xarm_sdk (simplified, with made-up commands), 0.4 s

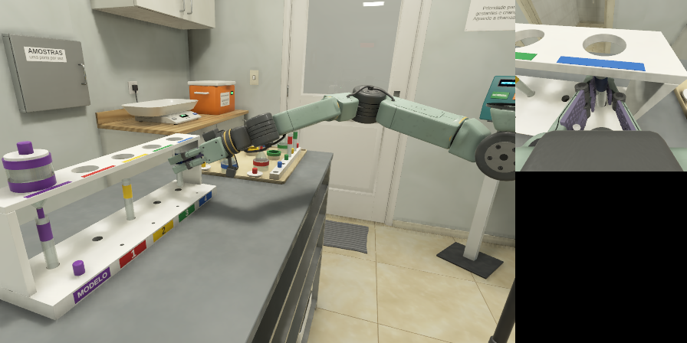R 922 371 107, 83 38 -41, 41 -91 0, 16. Base. Camera 301 870 343, 56 -77 -32, -81 -59 2
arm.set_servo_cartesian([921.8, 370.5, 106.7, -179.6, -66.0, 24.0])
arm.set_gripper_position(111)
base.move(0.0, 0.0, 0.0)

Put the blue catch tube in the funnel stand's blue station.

arm.set_servo_cartesian([930.5, 371.7, 107.0, -179.5, -66.1, 23.9])
arm.set_gripper_position(64)
base.move(0.1, -0.2, 0.0)
